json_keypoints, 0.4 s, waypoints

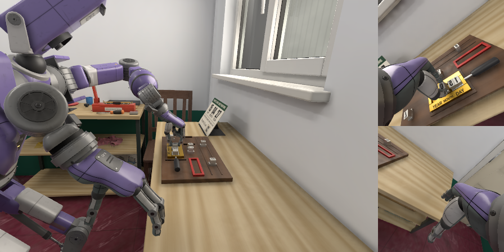R 440 -310 108, 0 0 -100, 100 0 0, 96, tips 15 -12 123, 21 106 124, 4 106 125, -13 107 122. L 527 173 64, -1 0 -100, -100 -7 1, 8, tips 15 -30 124, 16 -62 125, 7 -44 65, -10 -42 57. Camera 528 -614 372, 7 96 -28, 100 -6 4
{"right": {"points": [440.1, -309.9, 227.7, 381.6, -309.8, 107.9, 497.6, -309.8, 107.5], "thumb": [15.0, -12.0, 123.1], "index": [21.1, 105.7, 124.2], "middle": [4.0, 106.3, 125.3], "ring": [-12.5, 106.7, 121.6]}, "left": {"points": [527.9, 172.4, 183.7, 513.2, 172.0, 63.8, 540.9, 173.9, 63.6], "thumb": [15.2, -30.3, 124.4], "index": [15.6, -62.1, 125.2], "middle": [6.5, -44.2, 64.8], "ring": [-10.0, -42.2, 57.2]}}

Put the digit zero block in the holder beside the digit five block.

{"right": {"points": [439.8, -309.9, 227.2, 381.7, -309.9, 107.2, 497.7, -309.8, 107.2]}, "left": {"points": [530.1, 168.8, 175.6, 517.9, 168.4, 55.8, 537.8, 169.8, 55.4], "thumb": [15.3, -36.1, 122.7], "index": [16.5, -55.6, 123.3], "middle": [6.5, -44.2, 64.9], "ring": [-9.9, -41.4, 58.0]}}
